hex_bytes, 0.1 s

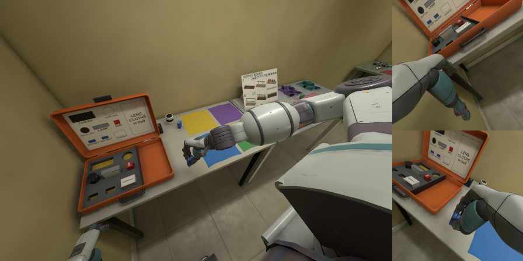R -31 583 376, -19 97 -15, -65 -1 76, 17, tips 22 38 153, 29 75 154, 5 76 154. L -381 719 41, -1 100 0, 43 0 -90, 119, tips 21 14 152, 30 -130 154, 6 -130 154. Base. Head -32 45. Camera 1523, 0 71 71, 100 0 0

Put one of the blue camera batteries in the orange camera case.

90886683D7F27FE82AFA4800800800800800800800800800800800800800800800000800800800800800800800800800800800800800800
